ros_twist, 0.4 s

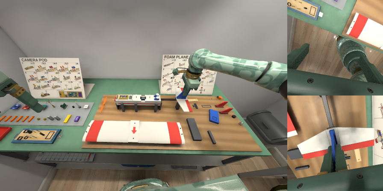R 516 -306 164, 0 0 -100, 99 -15 0, 4. L 365 342 329, 0 0 -100, 0 -100 0, 110. Base. Head -8 46. Camera 150 -10 564, 69 -10 -72, -14 -99 0

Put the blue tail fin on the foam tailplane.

right_twist: {linear: {x: 0.003, y: 0.001, z: 0.013}, angular: {x: 0.00, y: 0.00, z: 0.00}}
right_gripper: {position: 0.000}
left_twist: {linear: {x: 0.000, y: 0.000, z: 0.000}, angular: {x: 0.00, y: 0.00, z: 0.00}}
left_gripper: {position: 0.110}
cmd_vel: {linear: {x: 0.000, y: 0.000}, angular: {z: 0.000}}
head: {pan: 0.00, tilt: 0.00}
